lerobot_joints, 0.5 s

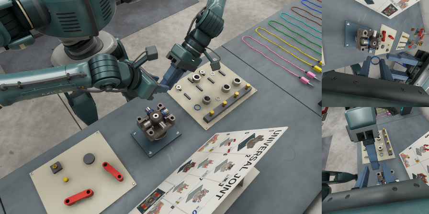R joints 102 32 -98 102 120 -45 -31, 446 41 231, 1 71 -71, 100 0 2, 37. L joints 96 50 -95 106 -57 53 46, 446 68 207, 0 -70 -71, -1 -71 70, 26. Torso joints 431. Base. Camera 761 -211 716, -43 35 -83, 62 78 1
{"right_j1.pos": 101.5, "right_j2.pos": 32.4, "right_j3.pos": -97.5, "right_j4.pos": 102.0, "right_j5.pos": 119.7, "right_j6.pos": -45.5, "right_j7.pos": -30.8, "right_grip.pos": 33, "left_j1.pos": 96.4, "left_j2.pos": 49.8, "left_j3.pos": -95.3, "left_j4.pos": 106.5, "left_j5.pos": -57.1, "left_j6.pos": 53.0, "left_j7.pos": 45.8, "left_grip.pos": 24, "t1.pos": 430.8, "forward.pos": 0.0, "left.pos": 0.0, "turn_left.pos": 0.0}

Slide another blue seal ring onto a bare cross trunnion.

{"right_j1.pos": 100.0, "right_j2.pos": 29.5, "right_j3.pos": -98.6, "right_j4.pos": 100.9, "right_j5.pos": 117.4, "right_j6.pos": -43.1, "right_j7.pos": -29.5, "right_grip.pos": 33, "left_j1.pos": 96.4, "left_j2.pos": 49.8, "left_j3.pos": -95.3, "left_j4.pos": 106.5, "left_j5.pos": -57.1, "left_j6.pos": 53.0, "left_j7.pos": 45.8, "left_grip.pos": 20, "t1.pos": 430.8, "forward.pos": 0.1, "left.pos": 0.0, "turn_left.pos": 0.0}
